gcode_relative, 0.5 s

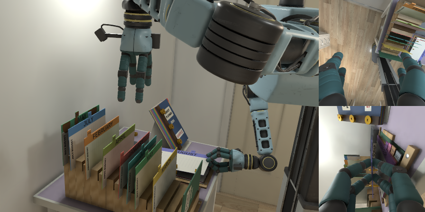R 187 -240 54, 100 -5 -7, -7 -5 -100, 0, tips 19 -6 130, 19 6 130, -19 6 130, -19 -5 130. L 415 218 461, 0 0 -100, 0 -100 0, 112, tips 19 66 131, 19 -66 131, -19 -66 131, -19 66 131. Base. Camera 301 895 663, 8 -94 -33, -99 -11 6

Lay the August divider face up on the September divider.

T1 G91 G1 X0.6 Y-0.2 Z-6.4 A3.1 B10.3 C0.2 S0.0
